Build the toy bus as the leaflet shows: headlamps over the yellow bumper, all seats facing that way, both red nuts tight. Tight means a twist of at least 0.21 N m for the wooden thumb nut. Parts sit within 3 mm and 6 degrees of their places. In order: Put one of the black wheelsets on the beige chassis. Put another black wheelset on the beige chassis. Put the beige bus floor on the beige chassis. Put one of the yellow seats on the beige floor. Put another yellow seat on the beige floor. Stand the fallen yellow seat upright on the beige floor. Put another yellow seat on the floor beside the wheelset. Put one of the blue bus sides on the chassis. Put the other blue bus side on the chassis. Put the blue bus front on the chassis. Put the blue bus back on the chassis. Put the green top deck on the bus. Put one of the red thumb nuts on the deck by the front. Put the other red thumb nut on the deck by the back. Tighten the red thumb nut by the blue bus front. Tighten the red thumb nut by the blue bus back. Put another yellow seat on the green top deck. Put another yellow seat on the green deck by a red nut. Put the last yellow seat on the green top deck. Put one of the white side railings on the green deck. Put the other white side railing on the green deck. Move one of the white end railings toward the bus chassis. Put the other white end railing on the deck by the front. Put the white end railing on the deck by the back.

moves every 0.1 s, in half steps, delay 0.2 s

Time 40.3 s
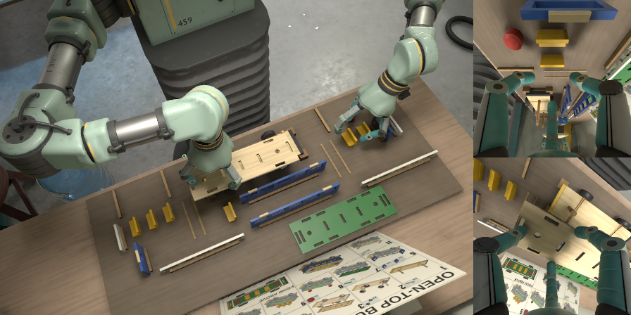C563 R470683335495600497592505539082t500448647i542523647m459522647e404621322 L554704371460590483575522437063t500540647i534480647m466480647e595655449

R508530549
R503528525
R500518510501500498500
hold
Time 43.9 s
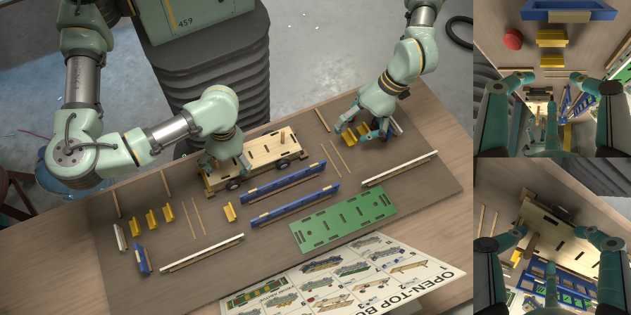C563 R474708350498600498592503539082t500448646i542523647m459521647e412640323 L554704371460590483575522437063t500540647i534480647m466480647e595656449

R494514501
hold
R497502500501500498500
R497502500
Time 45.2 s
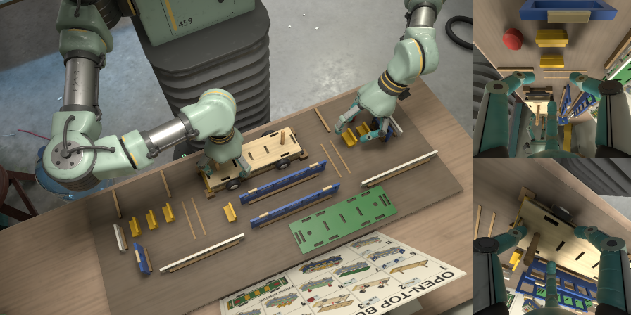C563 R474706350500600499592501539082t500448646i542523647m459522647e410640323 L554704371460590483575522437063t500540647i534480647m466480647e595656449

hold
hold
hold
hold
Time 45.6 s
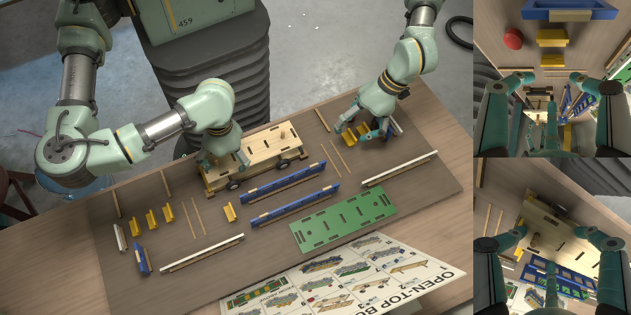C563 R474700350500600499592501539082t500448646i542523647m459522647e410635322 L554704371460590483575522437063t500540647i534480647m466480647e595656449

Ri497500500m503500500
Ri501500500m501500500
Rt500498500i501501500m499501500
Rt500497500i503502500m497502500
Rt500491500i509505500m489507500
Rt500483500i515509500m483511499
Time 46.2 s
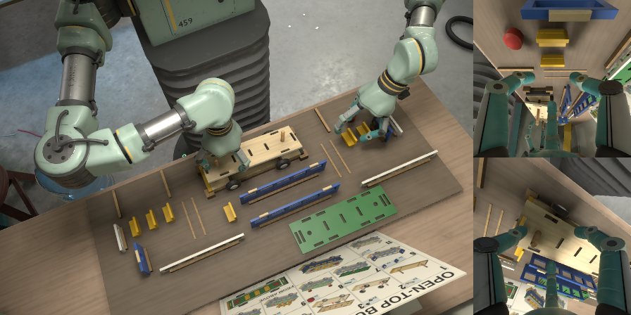C563 R474700350500600499592501539082t500447646i542523647m459522647e410635322 L554704371460590483575522437063t500540647i534480647m466480647e595656449

Rt500478500i516510500m482512499
Rt500481500i517511500m483511500
hold
Rt500498501i503502500m497502500
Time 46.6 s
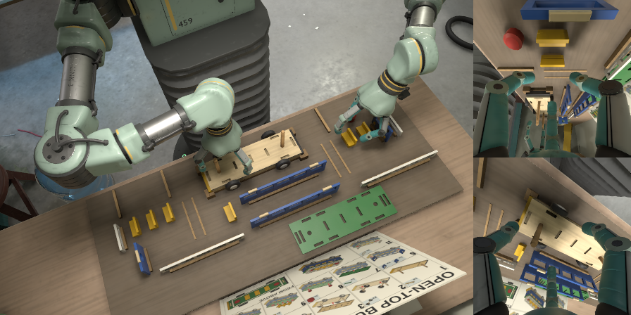C563 R474700350500600499592501539116t500430647i556531647m444532647e410635322 L554704371460590483575522437063t500540647i534480647m466480647e595656449

Rt500517501i491495499m509495499
Rt500519499m509495499
Rt500513498i491495499m509495499
Rt500505499i490494500m510494500
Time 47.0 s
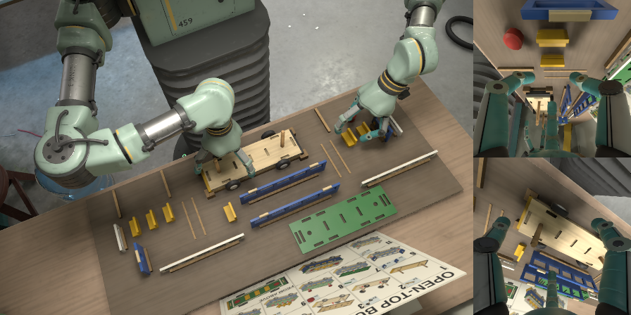C563 R474700350500600499592501539124t500430648i560535647m440535647e410635322 L554704371460590483575522437063t500540647i534480647m466480647e595656449

Rt500502500i490494500m511494500
Rt500503500i495497500m505497500
Rt500505500i496498500m504498500
Rt500507500m502499500
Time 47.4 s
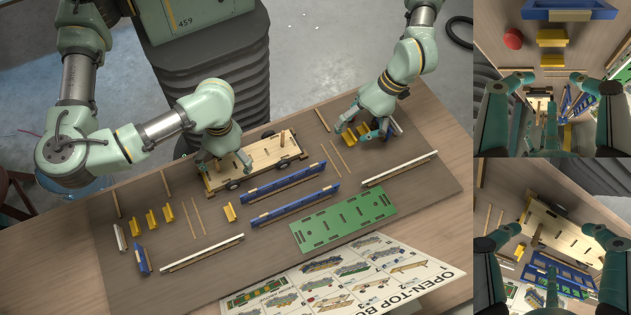C563 R474700350500600499592501539102t500439647i550529647m450529647e410635322 L554704371460590483575522437063t500540647i534480647m466480647e595656449

Rt500502501i491495500m509495500
Rt500498500i499500500m501500500
Rt500501500i497498500m503498500
Rt500504499i503502500m497501500
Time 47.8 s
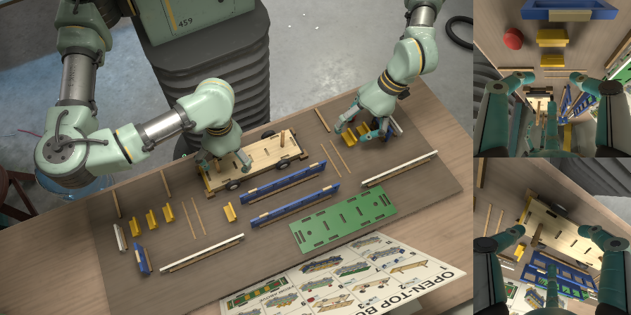C563 R474700350500600499592501539091t500445647i546526647m454526647e410635322 L554704371460590483575522437063t500540647i534480647m466480647e595656449

R492498497500496500500i502501500m498501500
R486500492498490499500t500502500
R472502481498478496500
R457504470498466493500
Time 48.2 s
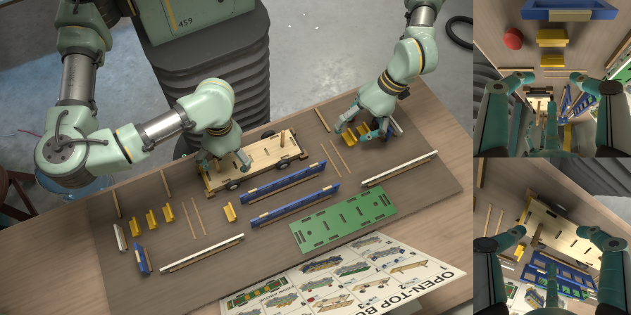C563 R474700350500600499592501540089t500447646i545526647m455526647e410635322 L554704371460590483575522437063t500540647i534480647m466480647e595656449

R446506462496456492500
R438506456496450492500e408480506
R437508455496448489500
R437506455497448490500
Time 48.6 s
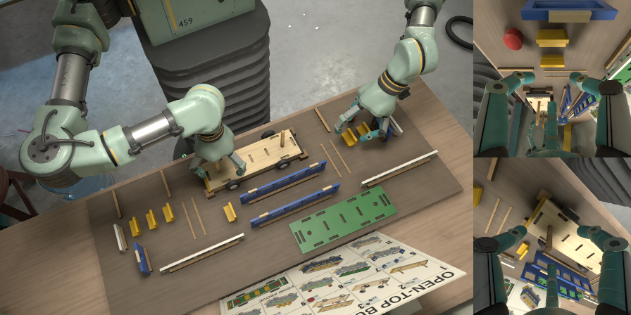C563 R469700346502600498585499553090t500447647i546526647m454526647e402634322 L554704371460590483575522437063t500540647i534480647m466480647e595656449

R437508455497448490500
R437508455497448490500
R437508455498448489500
R438508453500450490500
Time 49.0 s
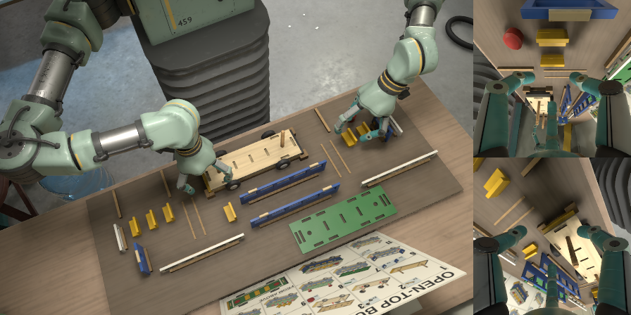C563 R460702339508600498567496574090t500447647i546526647m454526647e387632324 L554704371460590483575522437063t500540647i534480647m466480647e595655449

R435508453500450490500
R438508453500448490500
R441506455502450491500
R446506459502454491500
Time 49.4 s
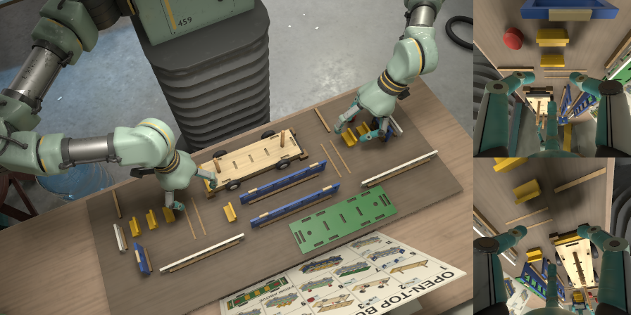C563 R449704331514599501540493591090t500447647i546526647m454526647e370631330 L554704371460590483575522437063t500540647i534480647m466480647e594655449

R456504469502464494500
R467502477502474494500
R480500487
R489500494500492497500
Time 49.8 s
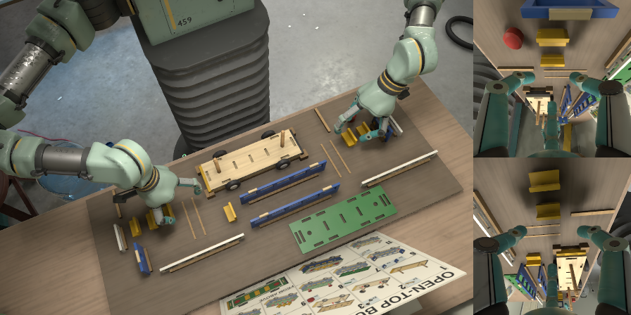C563 R441705324518598506517490598090t500447647i546526647m454526647e363631334 L554704371460590483575522437063t500540647i534480647m466480647e595655449

hold
R499498502
hold
hold
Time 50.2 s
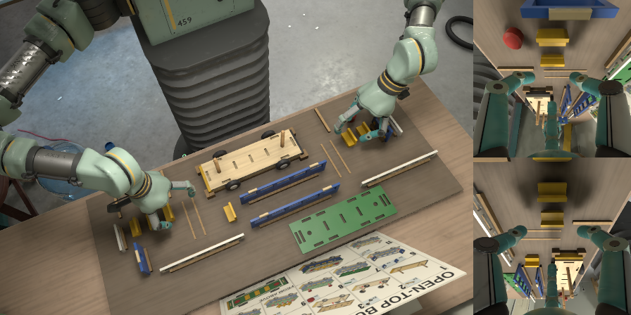C563 R439705323519598508512490599090t500447647i546526647m454526647e361631335 L554704371460590483575522437063t500540647i534480647m466480647e594655449

hold
hold
hold
R502498501
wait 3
R498512503t500502500i499499500m501499500
R498528503500500503500t500510500i491495500m509495500
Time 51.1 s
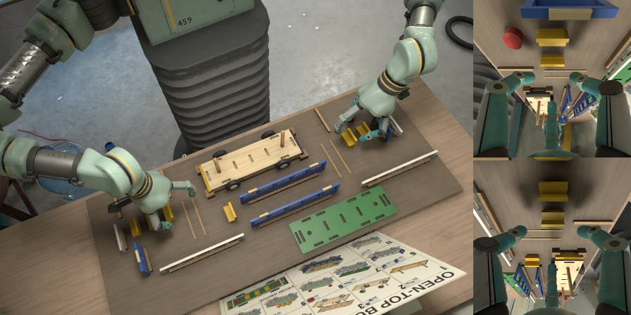C563 R440705323519598507512490599090t500447647i546526647m454526647e362631334 L554704371460590483575522437063t500540647i534480647m466480647e594655449

R498542503t500512500i490494500m510494500
R500548503t500503500i498499500m502499500e516520492
R499542502500500500500t500509498i489493498m511494498e508516496
R499532502t500503500i497498500m503498500
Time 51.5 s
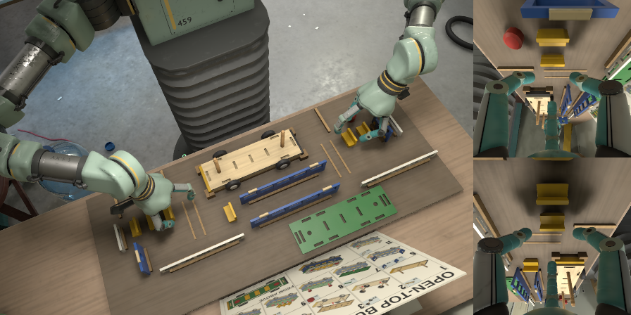C563 R440710323518598508512490599072t500457647i538522647m462522647e362632334 L554704371460590483575521437063t500540647i534480647m466480647e594655449

R499518502t500510499i488493498m512493498
Rt500520495i477487492m523487492
Rt500499501i502501501m498501501
Rt500493501i508504502
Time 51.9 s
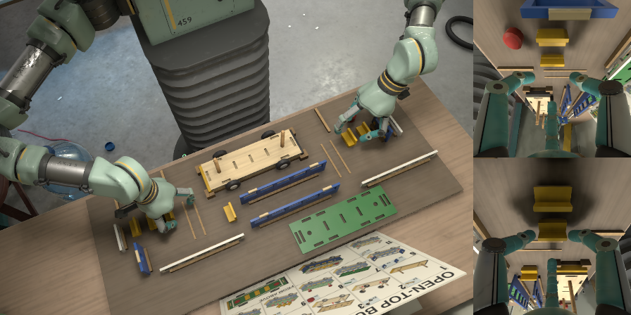C563 R440715323518598508512490599047t500467645i527516645m474515644e364635333 L554704371460590483575521437063t500540647i534480647m466480647e594655449

Rt500491501i511504502m486508504
Ri506503501
Rt500504500i496498500m504498500
Rt500511500i490494500m504498500
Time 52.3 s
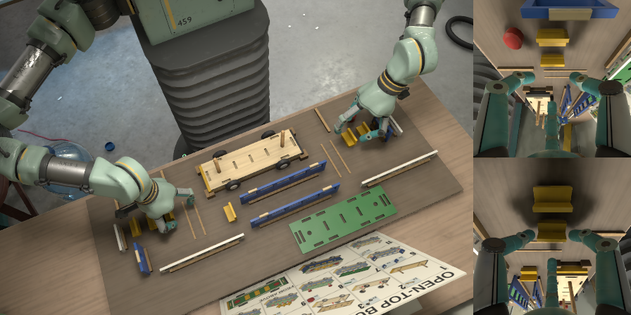C563 R440715323518598508512490599063t500460646i534520647m467519647e364635333 L554704371460590483575522437063t500540647i534480647m466480647e594655449

Rt500511500m504497500
Rt500505500i495497500m504497500
Rt500499500i500500499m504497500
Rt500501500i498498499m501500500
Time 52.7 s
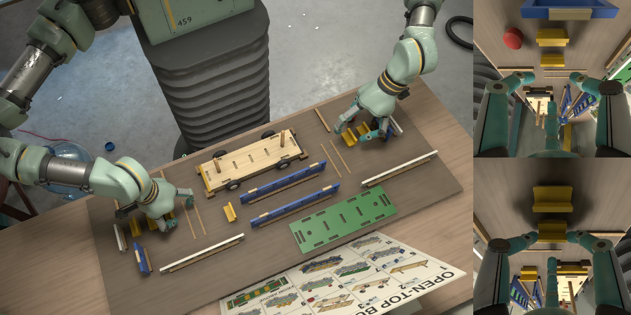C563 R440715323518598508512490599051t500468647i528517647m470517647e364635333 L554704371460590483575522437063t500540647i534480647m466480647e594655449

Rt500506498i493495497m505498498
Rt500511497i487492496m509495496
R499496502t500513496i485490495m512493495
R498488503
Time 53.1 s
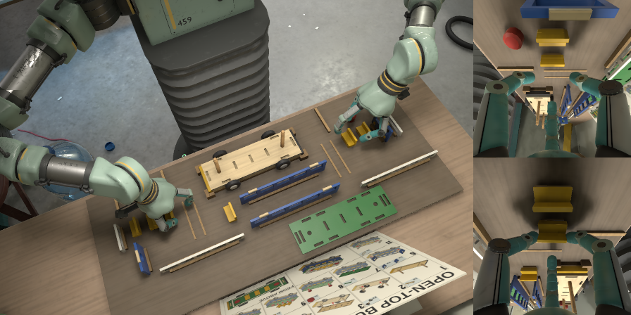C563 R440715323518598508512490599045t500468646i526517646m476514645e364635333 L554704371460590483575522437063t500540647i534480647m466480647e594655449

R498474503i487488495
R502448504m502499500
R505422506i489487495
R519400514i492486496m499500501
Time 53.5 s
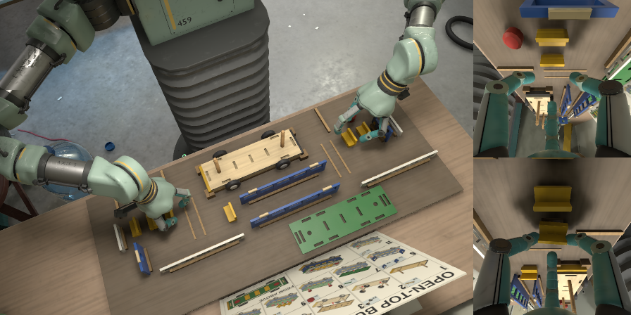C563 R440713323518598508512490599036t500469646i523519646m485509642e363634334 L554704370460590483575522437063t500540647i534480647m466480647e594655449

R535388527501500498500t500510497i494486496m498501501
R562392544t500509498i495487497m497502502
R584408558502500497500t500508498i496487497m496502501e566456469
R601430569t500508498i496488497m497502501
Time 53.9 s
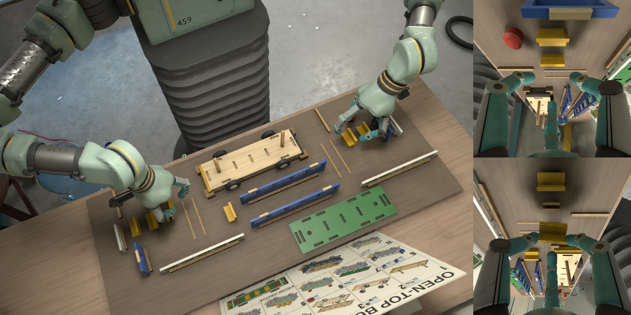C563 R443699325519598508512490599037t500469646i524518646m484509643e363628333 L554704371460590483575521437063t500540647i534480647m466480647e594655449

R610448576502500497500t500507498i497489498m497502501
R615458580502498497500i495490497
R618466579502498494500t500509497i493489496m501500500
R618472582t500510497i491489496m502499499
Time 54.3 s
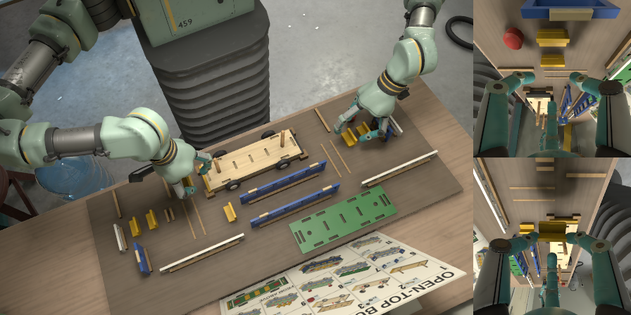C563 R459688336520598509512489599041t500468647i527517647m480511644e375622328 L554704371460590484575522437063t500540647i534480647m466480647e595656449

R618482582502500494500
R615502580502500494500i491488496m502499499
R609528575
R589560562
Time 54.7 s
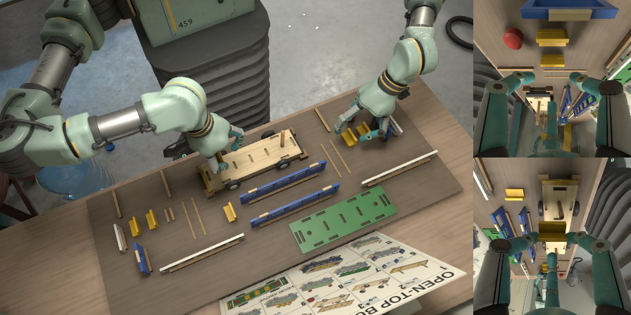C563 R477684348522597509511488599040t500469647i527517647m482511643e395621323 L554704371460590483575522437063t500540647i534480647m466480647e595656449

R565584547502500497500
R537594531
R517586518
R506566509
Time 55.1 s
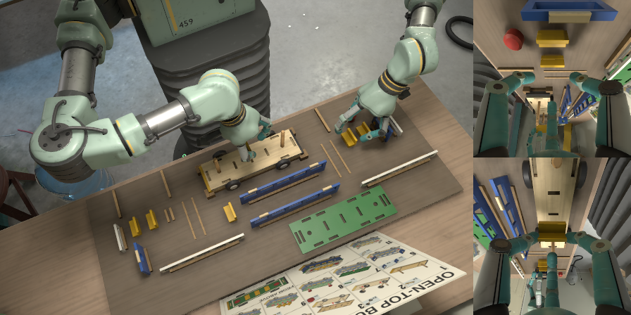C563 R492693357523597510511487598040t500469647i527516647m482510643e413627322 L554704371460590483575522437063t500540647i534480647m466480647e595656449

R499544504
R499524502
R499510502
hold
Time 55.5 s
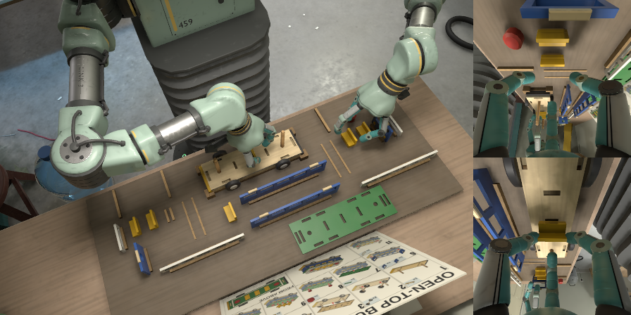C563 R493704358524596511511486598040t500469647i527516647m482510643e416637323 L554704371460590483575522437063t500540647i534480647m466480647e595656449

hold
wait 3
R494498501i492488496m499500500
hold
hold
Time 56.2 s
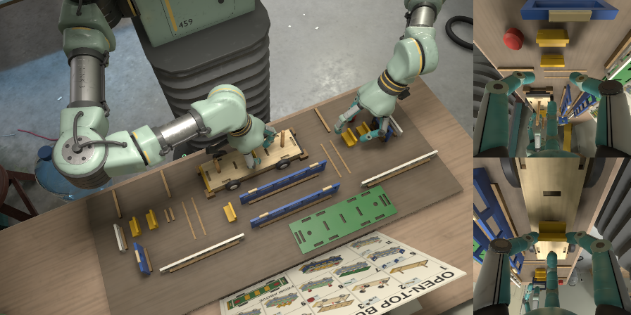C563 R494705359524596511511486598040t500469647i527516647m482510643e416638323 L554704371460590483575522437063t500540647i534480647m466480647e595656449

hold
hold
R499498502495498506500
R502500501491498516500
R503502502489498522500
